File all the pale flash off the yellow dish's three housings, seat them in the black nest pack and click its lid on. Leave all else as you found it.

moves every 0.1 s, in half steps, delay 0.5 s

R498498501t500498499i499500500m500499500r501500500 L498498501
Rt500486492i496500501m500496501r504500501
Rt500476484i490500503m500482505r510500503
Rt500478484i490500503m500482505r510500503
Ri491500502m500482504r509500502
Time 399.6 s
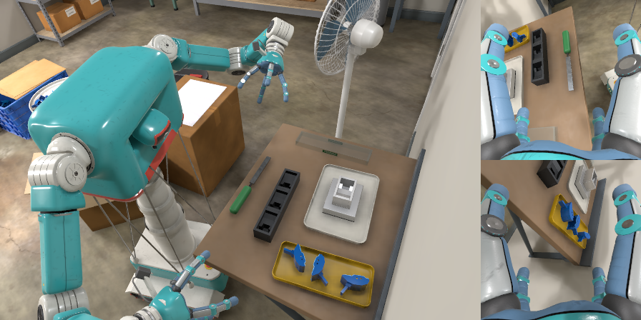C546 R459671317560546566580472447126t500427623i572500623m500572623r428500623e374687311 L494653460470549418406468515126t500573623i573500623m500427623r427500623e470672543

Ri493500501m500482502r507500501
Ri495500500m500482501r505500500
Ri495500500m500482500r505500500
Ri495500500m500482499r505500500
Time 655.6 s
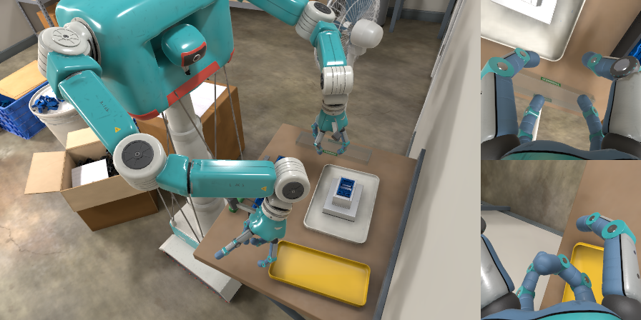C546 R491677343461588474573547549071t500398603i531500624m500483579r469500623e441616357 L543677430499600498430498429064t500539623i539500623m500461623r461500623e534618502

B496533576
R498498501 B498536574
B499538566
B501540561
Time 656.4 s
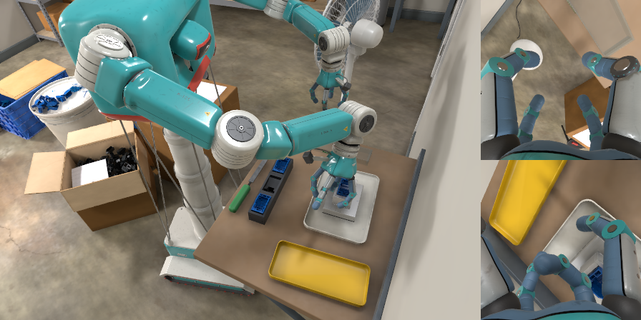C546 R535678378475588460547547575071t500398603i531500624m500483579r469500623e483616370 L547677479500600498465498406064t500539623i539500623m500461623r461500623e510618541

R491496493 B503548502
hold
hold
R503498501500502500500
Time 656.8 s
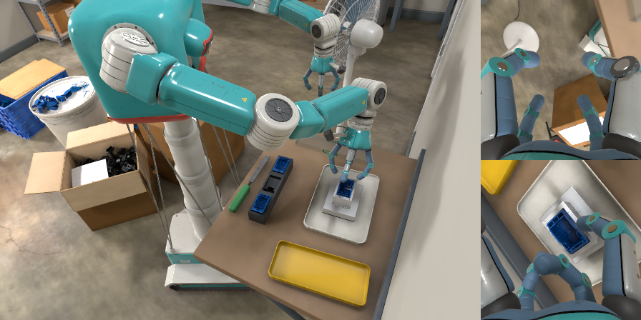C546 R548678395481588457535547581071t500398603i531500624m500483579r469500623e498616379 L546678496500600497479498402064t500539623i539500623m500461623r461500623e499618552

R499498498
hold
hold
hold
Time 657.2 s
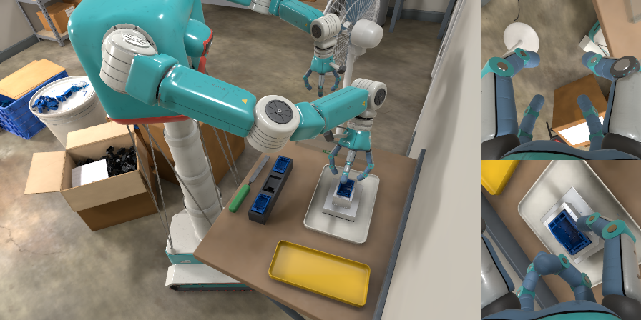C546 R547678394481588457536547581071t500398603i531500624m500483579r469500623e498616378 L545677495500600497478498402064t500539623i539500623m500461623r461500623e499618552

hold
hold
B500500500
R497506499
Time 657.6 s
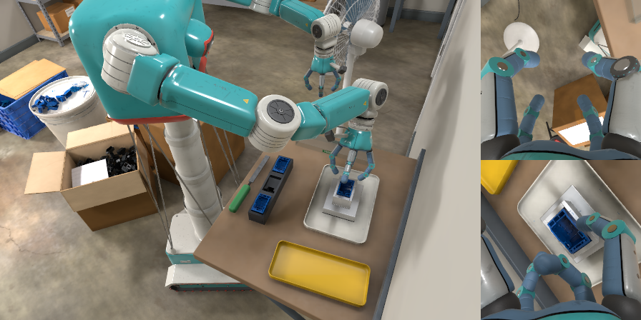C546 R548678394481588457536547580071t500398603i531500624m500483579r469500623e498616379 L545677495500600497478498402064t500539623i539500623m500461623r461500623e499618552

R496516501
R493520486 L497496492
R493522486 L501496491500502500500
R494522489 L499496496
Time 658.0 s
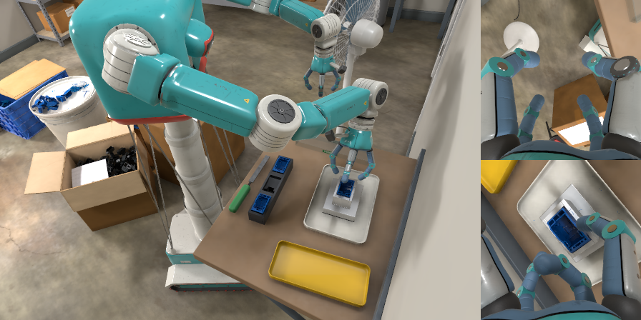C546 R548678394481588457536547580071t500398603i531500624m500483579r469500623e498616379 L545677495500600497478498402064t500539623i539500623m500461623r461500623e499618552

R495520498 L495496504
R499520503 L496498506500498500500
R500518500500498500500 L499498504
R500510500
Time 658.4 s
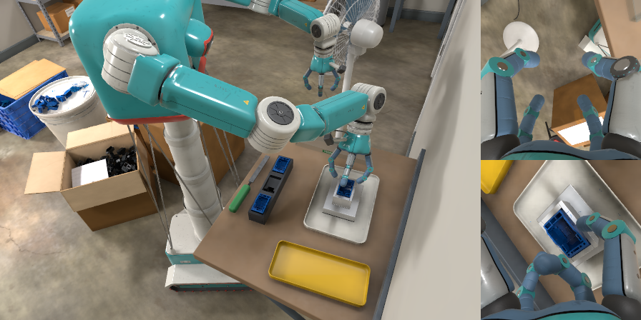C546 R547682393481588457536547580071t500398603i531500624m500483579r469500623e497618378 L545677495500600497478498402064t500539623i539500623m500461623r461500623e499618551

hold
hold
R497496499
Ri492500499r508500500
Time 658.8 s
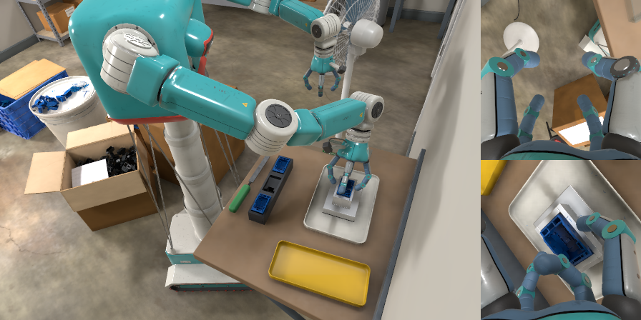C546 R547687392481588457536547580071t500398603i531500624m500483579r469500623e497620380 L545677495500600497478498402064t500539623i539500623m500461623r461500623e499618552

Ri491500501r508500501
Ri491500501r509500501
Ri490500500r510500500
Ri492500499r508500499
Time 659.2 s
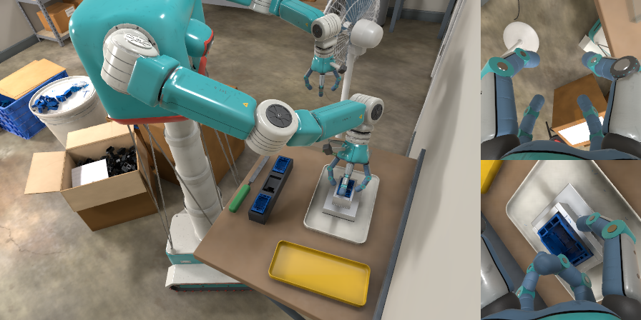C546 R547688392481588457535547581071t500398603i531500624m500483579r469500623e497620380 L545677496500600497478498402064t500539623i539500623m500461623r461500623e499618552

Ri488500497r513500497
Ri488500496r513500496
hold
hold
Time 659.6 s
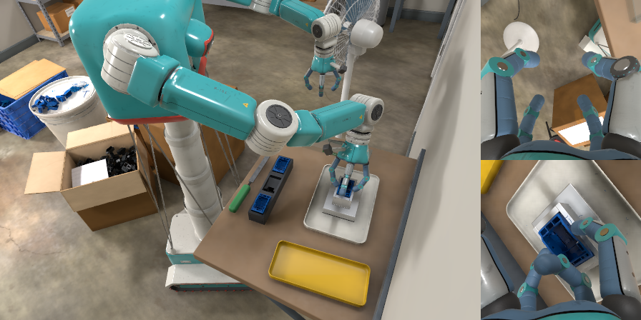C546 R547688392481588457535547581071t500398603i523500625m500483579r476500625e496620380 L545677496500600497478498402064t500539623i539500623m500461623r461500623e499618552

hold
hold
R498494501
R498492501
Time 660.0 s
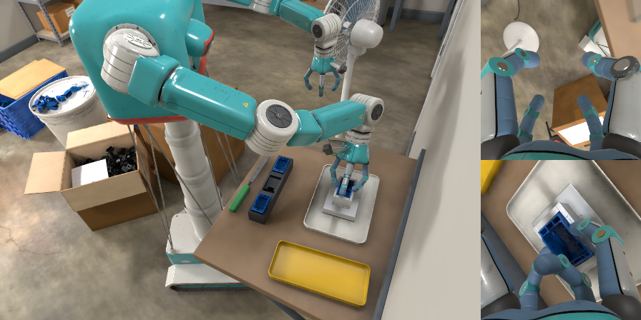C546 R547688392481588457535547581071t500398603i522500625m500483579r478500625e497620380 L545677496500600497478498402064t500539623i539500623m500461623r461500623e499618552

R497484499
R497478499
R497464497
R494450496499502498500
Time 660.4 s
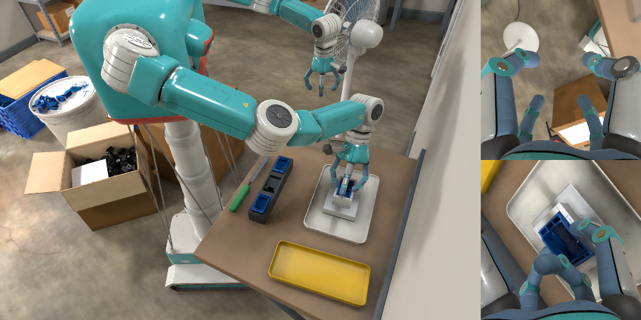C546 R547687392481588457535547581071t500398603i523500625m500483579r478500625e497620380 L545677495500600497478498402064t500539623i539500623m500461623r461500623e499618552

R490436497502510493500e501474461
R485424499502520489500e501460451
R472420500505538479500e495450434
R462422501507554472500e488446426
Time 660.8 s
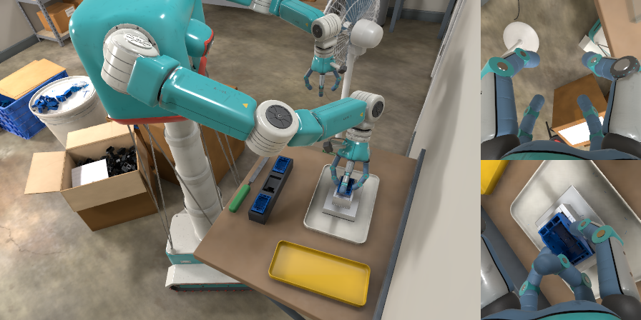C546 R547683392481588457535547581071t500398603i523500625m500483579r478500625e497619378 L545677495500600497478498402064t500539623i539500623m500461623r461500623e499618552

R456430501509562471500e481454430
R454436502511566471500e473474438
R454444502511568472500e466490442
R456454501513566476500
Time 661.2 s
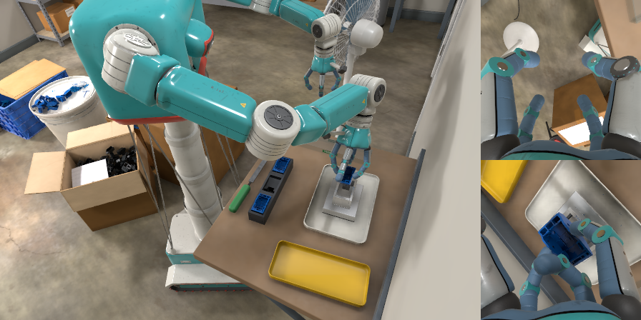C546 R545671392483590460547543577071t500398603i523500625m500483579r478500625e497614371 L545677495500600497478498402064t500539623i539500623m500461623r461500623e499618552

R456462501513566478500
R456468501514568480500
R456474501515570482500
R458480501516568486500
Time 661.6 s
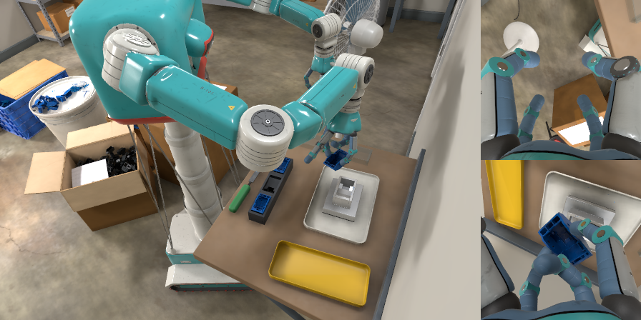C546 R535656392489596475587522544071t500398603i523500625m500483579r478500625e491604353 L545677496500600497478498402064t500539623i539500623m500461623r461500623e499618552

R458488503517568487500
R456496503517570489500
R456502501518568491500
R456508501521568494500
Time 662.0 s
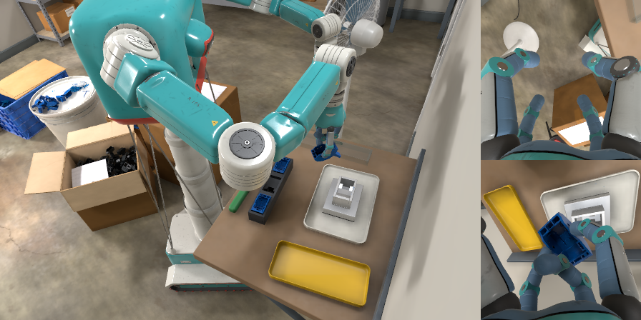C546 R527650393494599487600506504071t500398603i523500625m500483579r478500625e485605346 L545677496500600497478498402064t500539623i539500623m500461623r461500623e499618552

R456516501522568496500
R456524503523568498500
R458530503524568502500
R458536501525568504500
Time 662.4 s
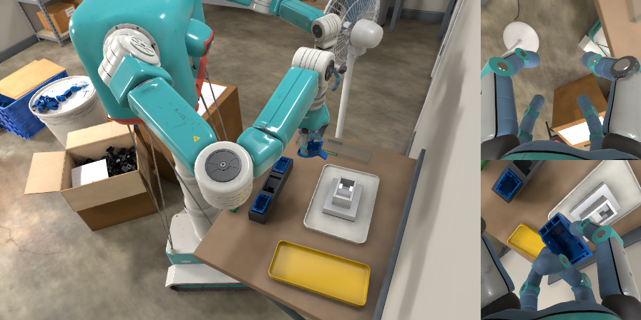C546 R518648394501600501589500455071t500398603i523500625m500483579r478500625e476608338 L545677496500600497478498402064t500539623i539500623m500461623r461500623e499618552

R458542501525566506500
R456550501528564507500
R456558503529564509500
R458564503528564511500
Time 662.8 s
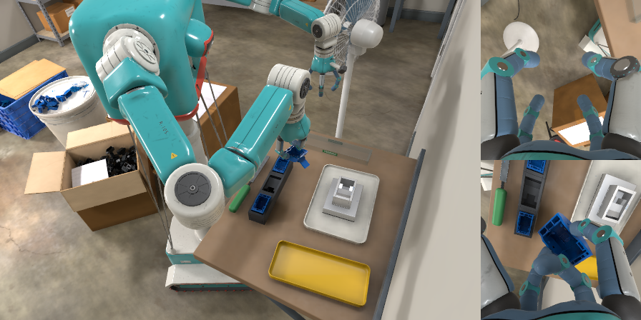C546 R509653395507599515557508418071t500398603i523500625m500483579r478500625e463613331 L545677495500600497478498402064t500539623i539500623m500461623r461500623e499618552

R462568501528560513500
R464566500526552514500 L498498501
R471552502519538510500
R481534501513526506500
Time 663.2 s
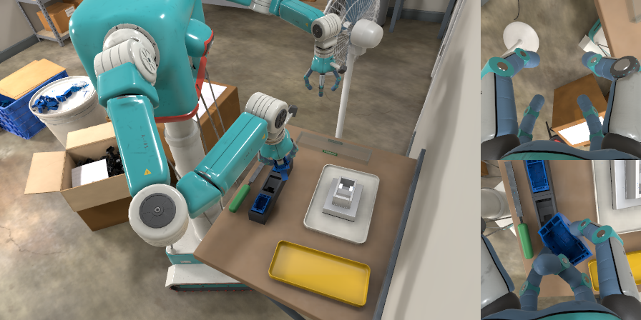C546 R499664395514594531506530405071t500398603i523500625m500483579r478500625e442621326 L545677496500600497478498402064t500539623i539500623m500461623r461500623e499618552

R492516501
R496504501503504501500
hold
hold
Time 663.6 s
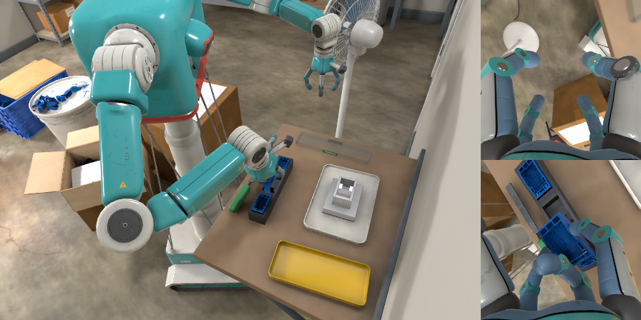C546 R493677396519589540470545416071t500398603i523500625m500483579r478500625e428628328 L545677496500600497478498402064t500539623i539500623m500461623r461500623e499618552

hold
R501498502497500499500
R505502513490500497500
R511508530483500495500
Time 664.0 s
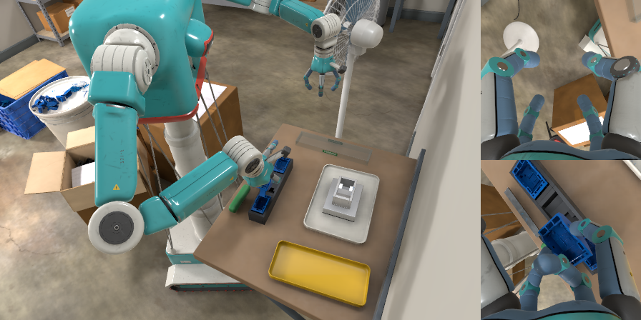C546 R491680396521588543462548421071t500398603i523500625m500483579r478500625e422630330 L545677496500600497478498402064t500539623i539500623m500461623r461500623e499618552

R519512546475500494500e546560549
R522514554469500492500e547580575
R517518547474502493500e530576576
R511524530481502494500e511556564
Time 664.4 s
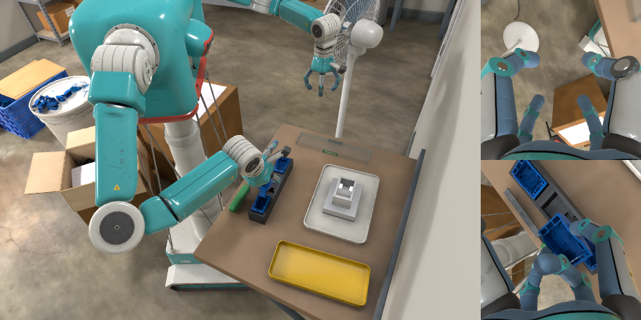C546 R492681397521589540462545419071t500398603i523500625m500483579r478500625e424632330 L545677496500600498478498402064t500539623i539500623m500461623r461500623e499618552

R505528513e492534543
R498526501496500499500e481518524
R496522495e478512515
R495516493e479510512
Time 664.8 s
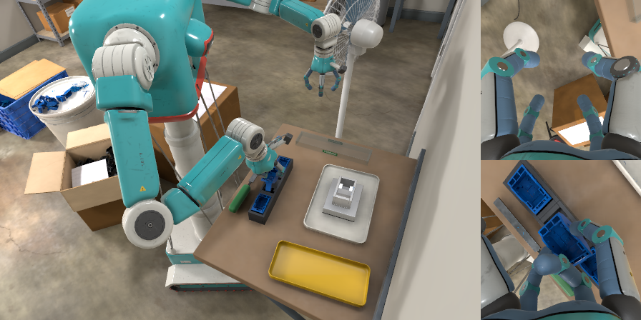C546 R496684406526593525464533413071t500398603i523500625m500483579r478500625e431642340 L545677496500600497478498402064t500539623i539500623m500461623r461500623e499618552

R492508496e479510512
R492500501502500499500e481510513
R492498501505500502500e485510512
R496500499509500507500e490508512
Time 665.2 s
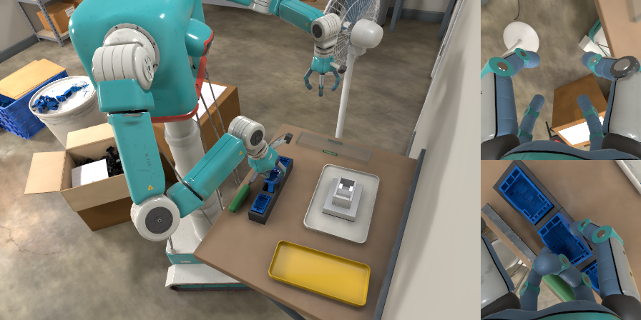C546 R497691408527595518464527411071t500398603i523500625m500483579r478500625e429651350 L545677496500600497478498402064t500539623i539500623m500461623r461500623e499618552

R500504494516498513500e490508514
R501506491521498516500
R501506491519500512500
R501504491517500505500
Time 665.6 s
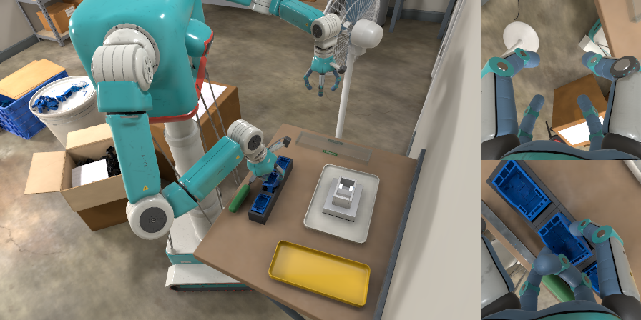C546 R495692408527594519464528411071t500398603i523500625m500483579r478500625e425654353 L545677496500600498478498402064t500539623i539500623m500461623r461500623e499618552

R501506491512500498500
R499506492509500495500
hold
R499498498502500499500
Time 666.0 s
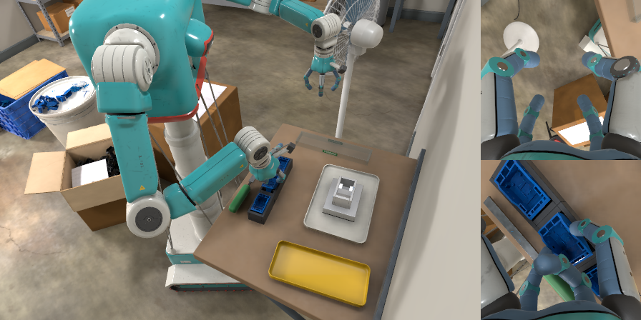C546 R495693407517593532461536415071t500398603i523500625m500483579r478500625e424654354 L545677496500600497478498402064t500539623i539500623m500461623r461500623e499618552

hold
hold
hold
hold
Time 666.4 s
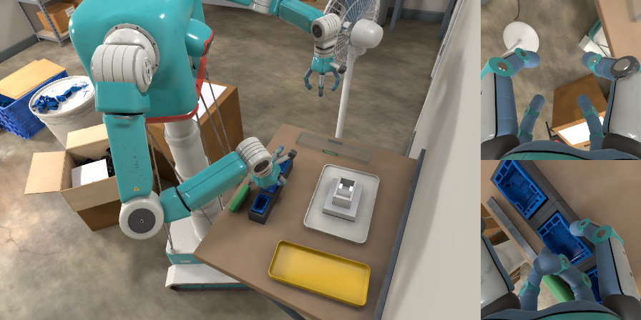C546 R496695405519591538462542418071t500398603i523500625m500483579r478500625e421654353 L545677496500600497478498402064t500539623i539500623m500461623r461500623e499618552

Rt500507507i503500500r497500500
Rt500499500i511500501r489500501
Ri511500500r489500500
Rt500497497i510500500r490500500
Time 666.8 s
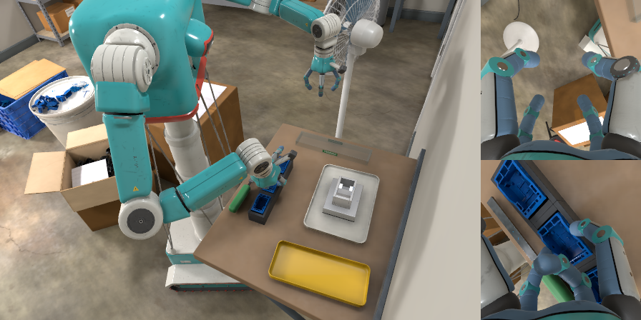C546 R496695405519590538462543418071t500398603i523500625m500483579r478500625e421653353 L545677496500600497478498402064t500539623i539500623m500461623r461500623e499618552

Ri509500498r491500498
Ri509500498r491500498
Rt500501500i508500498r491500498
Ri506500499r494500499
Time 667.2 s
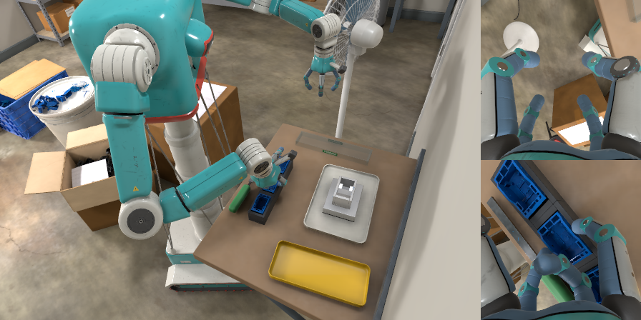C546 R496695405519591538462543418069t500400605i528500626m500483579r472500626e421653353 L545677496500600497478498402064t500539623i539500623m500461623r461500623e499618552

Rt500500499
Rt500496496
hold
hold
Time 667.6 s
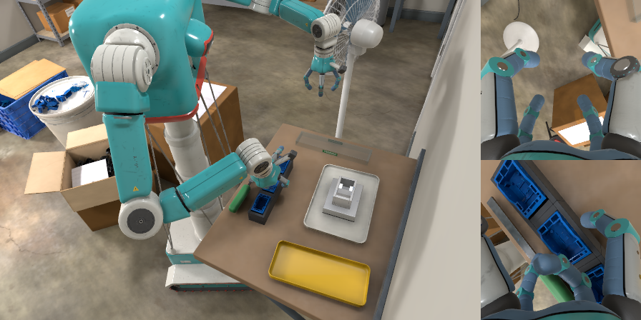C546 R496695405519591538462543418071t500399603i540500624m500483579r460500624e421653353 L545677496500600497478498402064t500539623i539500623m500461623r461500623e499618552

R497480497500498500500
R499462496499492498500t500498498
R510460505492472496500
R521472516485450495500
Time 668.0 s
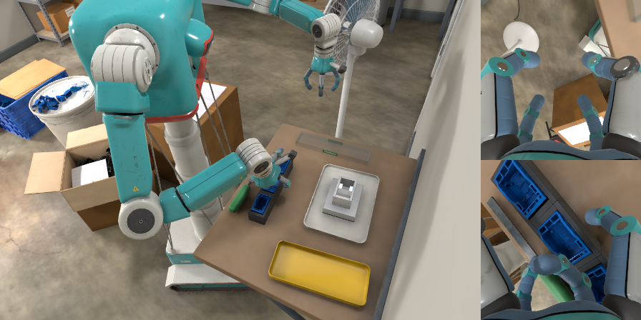C546 R496695405519591538462543418069t500401605i543500624m500483579r457500624e421653353 L545677496500600497478498402064t500539623i539500623m500461623r461500623e499618552

R527484522483436494500
R528490524482430492500
R529492526484430491500
R529492526488430490500
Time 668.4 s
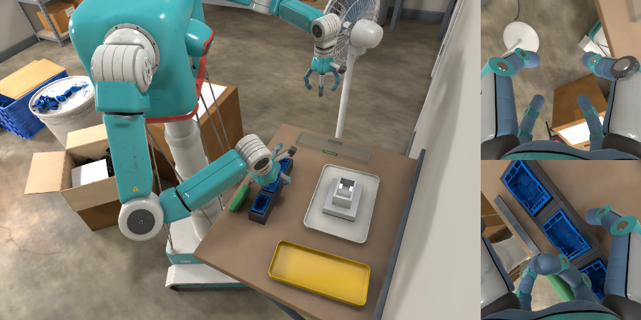C546 R496690405517591538466542416071t500398603i543500624m500483579r457500624e422653352 L545677496500600498479498402064t500539623i539500623m500461623r461500623e499618552

R529494526490430489500
R529494526490428489500
R527496526492428490500
R527496526492428490500
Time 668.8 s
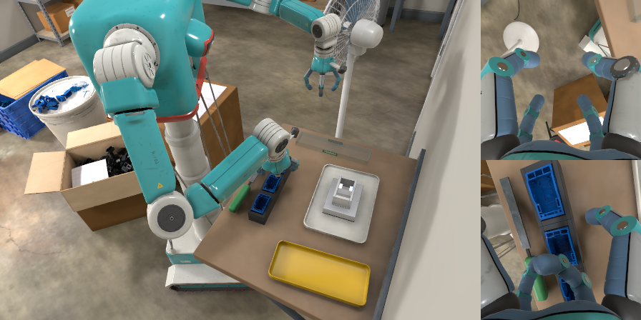C546 R501687410506595532512531406072t500398602i543500624m500483579r457500624e439649349 L545677496500600498478498402064t500539623i539500623m500461623r461500623e499618552

R526496525494428489500
R526496525494428489500
R526496525496428489500
R525496527496428489500
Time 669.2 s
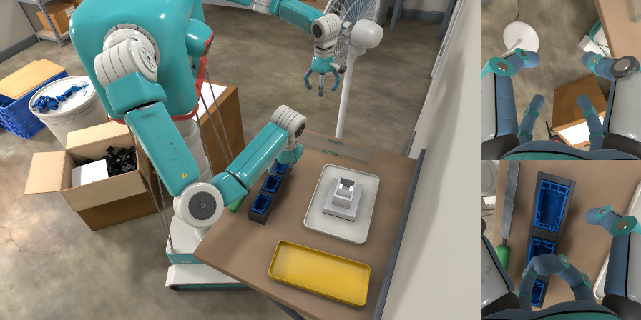C546 R508687415498597525560521423072t500398602i543500624m500483579r457500624e455644351 L545677496500600498479498402064t500539623i539500623m500461623r461500623e499618552

R526496525496430489500
R526496525494428489500
R524498525494428489500
R524498525496428489500
